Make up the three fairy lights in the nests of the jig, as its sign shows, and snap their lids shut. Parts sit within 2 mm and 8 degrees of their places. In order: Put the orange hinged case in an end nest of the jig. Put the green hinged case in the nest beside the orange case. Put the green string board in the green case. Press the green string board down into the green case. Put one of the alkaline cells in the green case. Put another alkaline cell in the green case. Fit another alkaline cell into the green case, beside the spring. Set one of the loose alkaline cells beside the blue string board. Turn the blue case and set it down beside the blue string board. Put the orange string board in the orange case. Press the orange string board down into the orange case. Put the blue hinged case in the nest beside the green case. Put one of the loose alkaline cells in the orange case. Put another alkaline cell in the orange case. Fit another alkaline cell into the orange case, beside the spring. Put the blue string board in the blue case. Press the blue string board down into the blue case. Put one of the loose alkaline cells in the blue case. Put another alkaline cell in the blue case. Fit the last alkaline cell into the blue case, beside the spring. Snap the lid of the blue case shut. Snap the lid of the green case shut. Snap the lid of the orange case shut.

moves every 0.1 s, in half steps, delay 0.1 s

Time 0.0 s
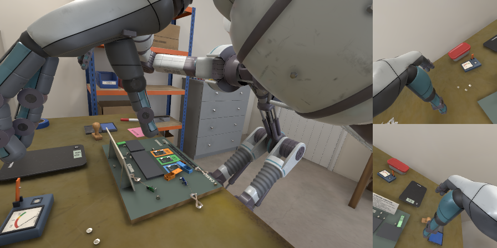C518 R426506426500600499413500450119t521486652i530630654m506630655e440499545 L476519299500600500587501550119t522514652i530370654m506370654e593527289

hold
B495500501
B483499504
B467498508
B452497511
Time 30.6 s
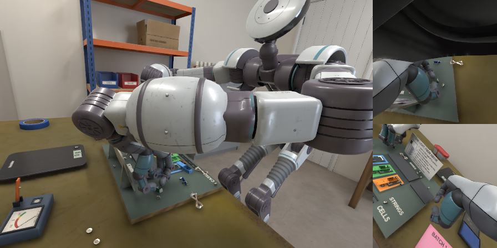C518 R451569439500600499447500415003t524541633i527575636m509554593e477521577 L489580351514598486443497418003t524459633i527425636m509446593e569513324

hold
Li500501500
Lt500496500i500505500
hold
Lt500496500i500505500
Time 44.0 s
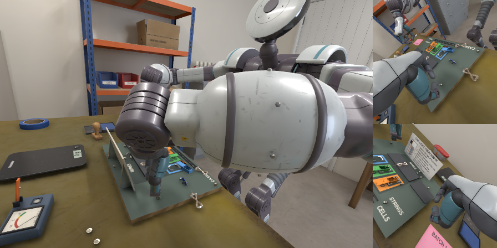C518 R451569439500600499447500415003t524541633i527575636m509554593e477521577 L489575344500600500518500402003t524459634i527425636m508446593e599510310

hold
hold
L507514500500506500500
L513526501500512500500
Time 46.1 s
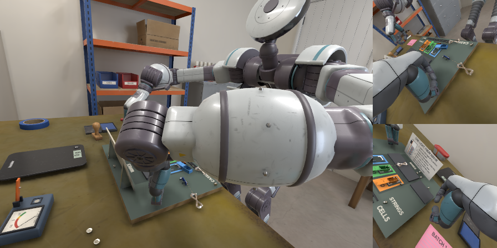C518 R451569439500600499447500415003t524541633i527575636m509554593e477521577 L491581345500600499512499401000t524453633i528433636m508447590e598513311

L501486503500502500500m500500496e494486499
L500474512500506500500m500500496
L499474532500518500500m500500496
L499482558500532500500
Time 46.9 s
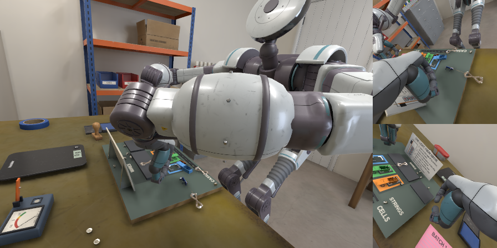C518 R451569439500600499447500415003t524541633i527575636m509554593e477521577 L490575364499600500474499403000t524453633i528433636m509447581e584510316

L501494620498564499500e411498546
L502494616500564500500m500498499e413498550
L501496602501556498500e420500550
L500500580501544498500e435502545
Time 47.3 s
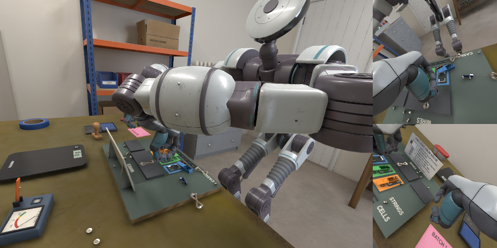C518 R451569439500600499447500415003t524541633i527575636m509554593e477521577 L491574388499600500435499424000t524453633i528433636m508444579e567510326

L500512549501526498500e462504528
L501520524500512500500e482508515
L501518506500504500500
hold
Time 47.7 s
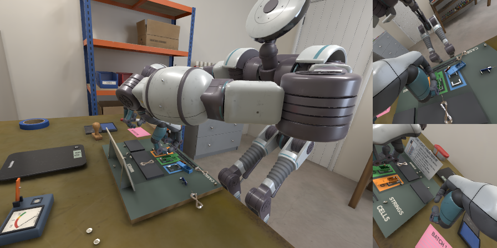C518 R451569439500600499447500415003t524541633i527575636m509554593e477521577 L491577397499600499423499437000t524453633i528433636m508444579e561511330

L498500499
hold
hold
L500504500498498503500
L499508502496496510500
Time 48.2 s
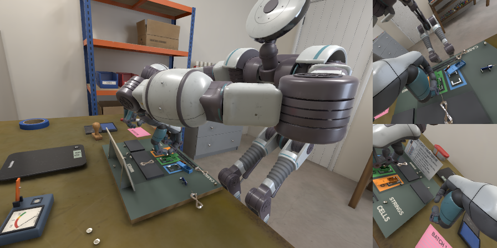C518 R451569439500600499447500415003t524541633i527575636m509554593e477521577 L491577397499600500423499437000t524453633i528433636m508444579e561511330

L501512503496496510500
L502512501496498507500
L500508500
L497504498499500502500
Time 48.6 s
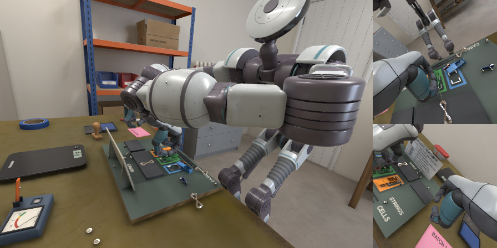C518 R451569439500600499447500415003t524541633i527575636m509554593e477521577 L491579397494600497424493435000t524453633i528433636m508444579e563512329

hold
Lt501494497i501505497
Lt500498499i500502499
L500500500t500501500i500499500
hold
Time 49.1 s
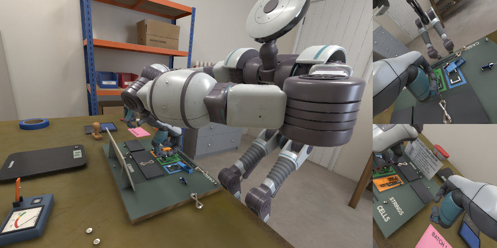C518 R451569439500600499447500415003t524541633i527575636m509554593e477521577 L490580397493600496424493435000t524453633i527433636m508444579e563512329

Lt500502500i500498500
Lt500502500i500497500m500500501
Lt500504500i499495500
Lt500505500i499494500m500501506
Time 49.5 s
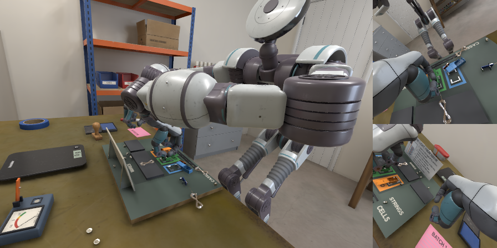C518 R451569439500600499447500415003t524541633i527575636m509554593e477521577 L490580397493600496424493435000t524455634i527430636m508444579e563512329

Lt500503500m500500507
Lm500500507
Lm500500507
Li500499500m500502505
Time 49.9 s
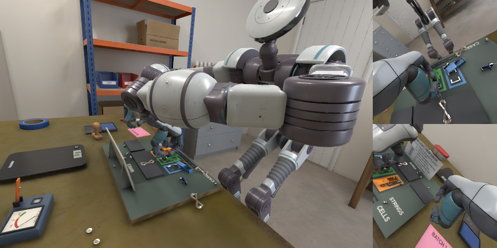C518 R451569439500600499447500415003t524541633i527575636m509554593e477521577 L490580397493600496424493435003t523459633i527425635m508444587e563512329

Lt501500500m500501504
hold
Lm500500502
L500498500
L499488502
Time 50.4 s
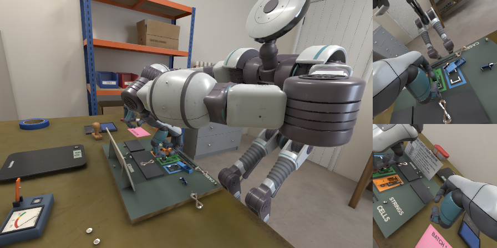C518 R451569439500600499447500415003t524541633i527575636m509554593e477521577 L490580397493600496424493435003t524459633i527425635m509446592e563512329

L495476504500498500500
L483472516501488498500
L469478531502478497500e479492515
L448484550505466496500e468498525
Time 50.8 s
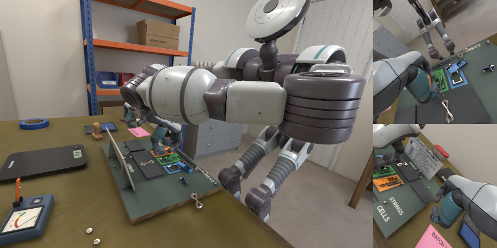C518 R451569439500600499447500415003t524541633i527575636m509554593e477521577 L488575399494600497428494431003t524459633i527425635m509446593e561510330

L433488562506456494500e461502533
L436492562506458494500e464506532
L448496550504466498500
L468508530503478499500
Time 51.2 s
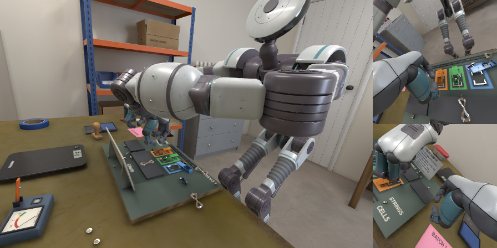C518 R451569439500600499447500415003t524541633i527575636m509554593e477521577 L476573411499600499449499414003t524459633i527425635m509446593e553511337

L484518514502488501500
L495518504
hold
L500500500
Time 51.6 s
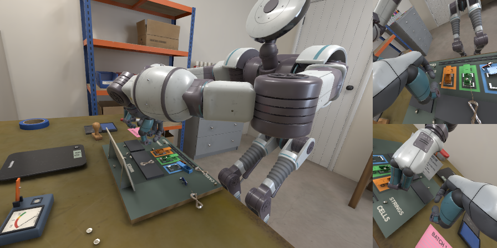C518 R451569439500600499447500415003t524541633i527575636m509554593e477521577 L473576414500600500456499410003t524459633i527425635m509446593e552513338

hold
L501502498
L507514497500496500500
L512526496
